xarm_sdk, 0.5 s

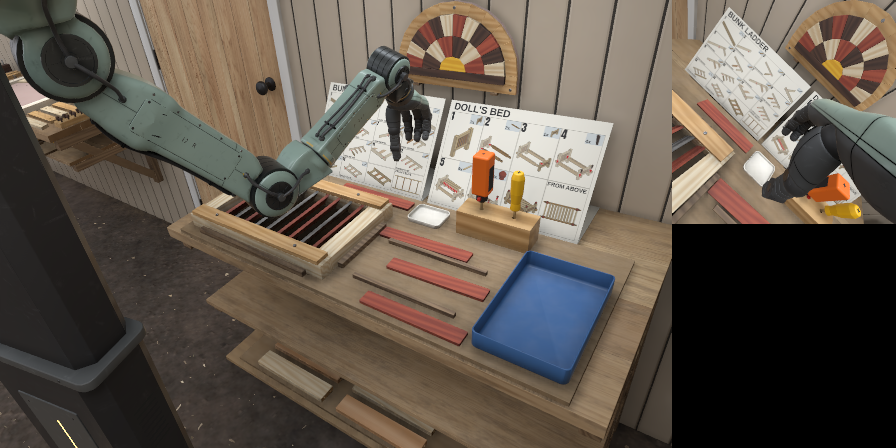R 679 -284 1083, 0 0 -100, 100 -4 0, 86, tips 20 3 149, 27 109 150, 5 109 150, -16 110 145. Camera -413 -659 1642, 73 40 -56, 41 -91 -12
arm.set_servo_cartesian([679.0, -284.1, 1082.7, 180.0, -0.1, 88.0])
arm.set_gripper_position(637)
arm.move_thumb(19.7, 3.3, 149.0)
arm.move_index(27.1, 108.6, 149.9)
arm.move_middle(5.3, 108.9, 149.8)
arm.move_ring(-16.1, 109.8, 145.4)

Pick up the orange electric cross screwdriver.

arm.set_servo_cartesian([688.2, -350.7, 1098.8, 179.8, 0.0, 84.0])
arm.set_gripper_position(476)
arm.move_thumb(19.7, 14.3, 149.0)
arm.move_index(27.1, 96.2, 150.1)
arm.move_middle(5.3, 97.1, 149.8)
arm.move_ring(-16.1, 97.4, 145.4)
